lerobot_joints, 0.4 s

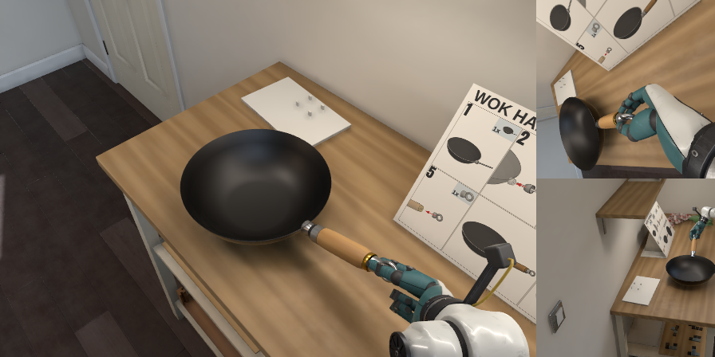R joints 19 35 118 54 -80 114, 543 -247 126, 42 86 -28, 48 -47 -74, 16, tips 15 31 124, 24 61 125, 6 62 125, -10 42 56, -22 41 51. Torso joints 314. Base. Camera 148 -221 732, 63 25 -74, 34 -94 -3
{"j1.pos": 18.7, "j2.pos": 35.4, "j3.pos": 118.3, "j4.pos": 54.2, "j5.pos": -79.9, "j6.pos": 114.2, "grip.pos": 17, "thumb_x.pos": 14.7, "thumb_y.pos": 30.5, "thumb_z.pos": 124.2, "index_x.pos": 23.6, "index_y.pos": 61.2, "index_z.pos": 125.1, "middle_x.pos": 5.7, "middle_y.pos": 61.6, "middle_z.pos": 124.8, "ring_x.pos": -9.9, "ring_y.pos": 42.0, "ring_z.pos": 56.3, "little_x.pos": -22.0, "little_y.pos": 41.4, "little_z.pos": 50.9, "t1.pos": 314.5, "forward.pos": 0.0, "left.pos": 0.0, "turn_left.pos": 0.0}

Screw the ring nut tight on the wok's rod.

{"j1.pos": 34.4, "j2.pos": 33.2, "j3.pos": 103.5, "j4.pos": 74.3, "j5.pos": -107.3, "j6.pos": 154.8, "grip.pos": 1, "thumb_x.pos": 16.7, "thumb_y.pos": 46.4, "thumb_z.pos": 118.7, "index_x.pos": 22.9, "index_y.pos": 53.7, "index_z.pos": 122.7, "middle_x.pos": 5.6, "middle_y.pos": 54.0, "middle_z.pos": 121.6, "ring_x.pos": -10.0, "ring_y.pos": 42.2, "ring_z.pos": 56.2, "little_x.pos": -21.7, "little_y.pos": 41.4, "little_z.pos": 50.8, "t1.pos": 314.5, "forward.pos": -0.1, "left.pos": 0.0, "turn_left.pos": 0.0}
